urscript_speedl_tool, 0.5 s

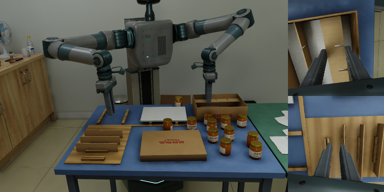R -182 474 1089, 6 100 -1, -27 1 -96, 18. L 344 533 1339, 0 100 0, 7 0 100, 43. Base. Camera 603, -2 35 94, 100 5 0

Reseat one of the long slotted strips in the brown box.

speedl(in_tool([0.137, -0.132, -0.027, 0.14, 0.31, 0.62]), a=5) # right
rq_move(219) # right
speedl(in_tool([0.028, -0.044, -0.137, -0.04, 0.23, -0.45]), a=5) # left
rq_move(177) # left
set_base([0.000, 0.000, 0.000])
